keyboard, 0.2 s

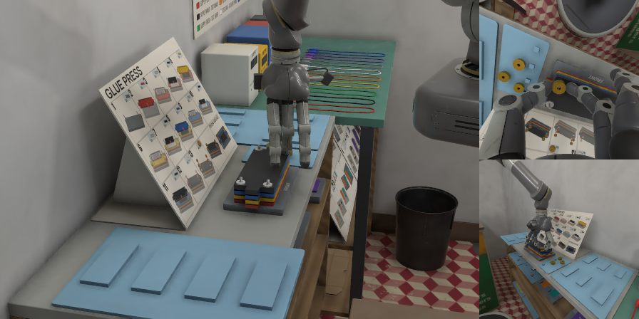R 89 537 1352, -1 100 0, 9 0 -100, 23, tips 0 -24 176, 30 95 177, 0 22 178, -30 95 176. Base. Camera 616, 0 39 92, 100 1 0

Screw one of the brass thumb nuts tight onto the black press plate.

> q21 z5 thumb 0 -2 0 middle 0 1 0
